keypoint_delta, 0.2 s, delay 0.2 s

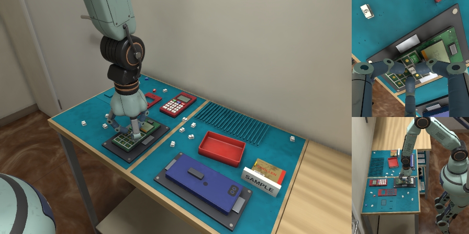R -109 442 490, 0 100 1, 99 0 -11, 21, tips 0 -19 133, 16 9 133, -16 9 133. Base. Camera 471, 2 61 79, 100 -4 0

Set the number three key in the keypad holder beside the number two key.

R500496500496500500505500499t500498500i502501500m499501500 B500500500
